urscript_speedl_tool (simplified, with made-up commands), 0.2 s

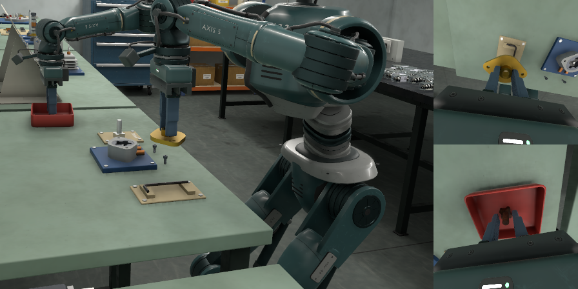R -428 380 1506, 0 100 0, -37 0 93, 28. L -72 279 1018, 1 100 0, -37 1 93, 25. Base. Camera 417, 2 29 96, 100 -7 0

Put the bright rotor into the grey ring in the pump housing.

right: speedl(in_tool([0.000, 0.000, -0.060, 0.00, 0.00, 0.00]), a=5)
right: rq_move(190)
left: speedl(in_tool([0.000, 0.000, 0.000, 0.00, 0.00, 0.00]), a=5)
left: rq_move(255)
set_base([0.000, 0.000, 0.00])
